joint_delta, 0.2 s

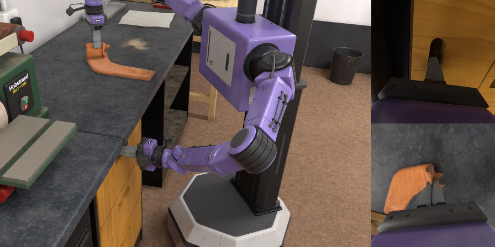R joints 134 73 56 102 64 117 -19, 471 -396 330, 0 0 -100, 11 -99 0, 6. L joints 69 51 59 115 -80 53 28, 485 61 133, 76 -64 -10, -7 7 -100, 0. Torso joints 542. Base. Camera 700 1096 876, -33 -79 -52, -93 36 5

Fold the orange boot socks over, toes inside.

R466470519540536457579499 L502485503487511498499500
